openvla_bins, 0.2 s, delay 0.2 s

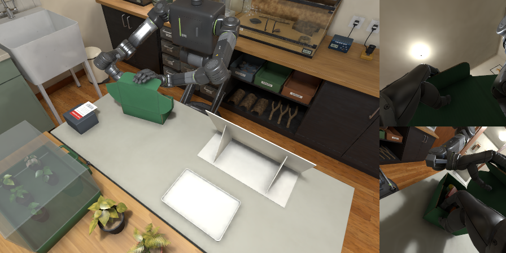R -319 -190 1235, 12 70 70, 92 19 -34, 3, tips 11 36 122, 24 54 126, 4 54 125, -10 43 56, -22 41 51. L -251 -202 1052, -62 63 -47, 2 62 79, 37, tips 15 -20 125, 21 -73 126, 4 -73 125, -13 -73 122, -27 -79 109. Base. Camera 1660, 1 -67 -75

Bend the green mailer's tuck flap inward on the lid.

128 128 128 128 128 128 0 128 128 128 128 128 128 128 128 128 128 128 128 128 128 128 130 131 143 135 129 126 112 128 130 128 128 126 128 128 126 128 128 127 128 128 126 128 128 128 128
